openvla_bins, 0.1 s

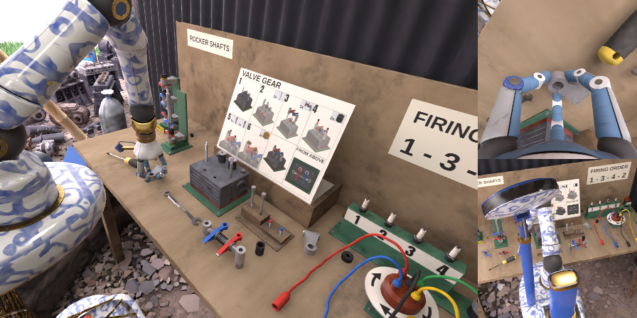R -308 59 935, -7 83 55, 41 -48 78, 26, tips 0 -20 146, 19 11 146, -19 10 146. Base. Camera 609, 7 -84 -54

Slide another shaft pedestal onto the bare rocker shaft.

133 109 126 128 128 128 21 128 128 128 128 128 128 128 128 128 128 128 128
